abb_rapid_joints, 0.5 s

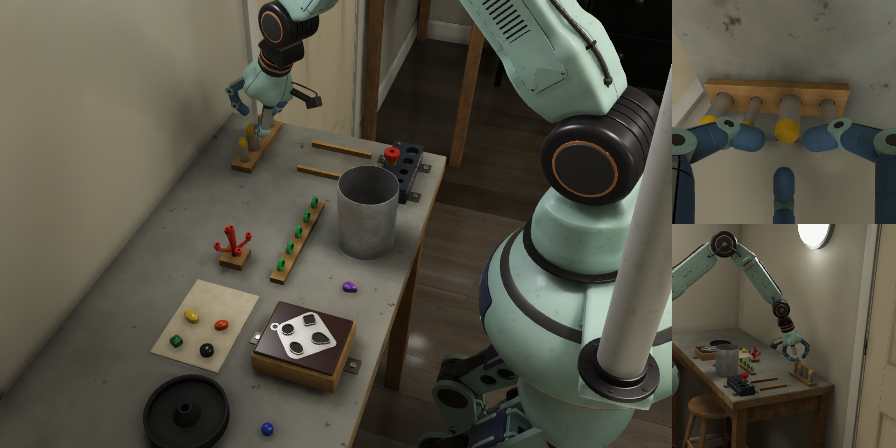R joints 19 34 101 7 16 -84, 555 -194 83, 36 -12 -93, 49 87 8, 35, tips 0 -25 133, 22 13 133, -22 13 133. Torso joints 280. Base. Camera 91 719 783, 22 -68 -69, -95 -32 1
MoveAbsJ [18.6,33.6,101.2,7.4,15.9,-84.2], vmax, fine, tool0;
g_MoveTo 34.6;
Set_thumb [0.0,-25.3,132.9];
Set_index [21.8,12.6,132.7];
Set_middle [-22.0,12.6,132.7];
Set_torso [280.4];
Set_base [0.0,0.0,0.0];

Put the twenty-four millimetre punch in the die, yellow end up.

MoveAbsJ [18.5,39.2,87.4,4.0,36.1,-81.5], vmax, fine, tool0;
g_MoveTo 34.1;
Set_index [21.9,12.8,132.9];
Set_middle [-22.3,12.1,132.1];
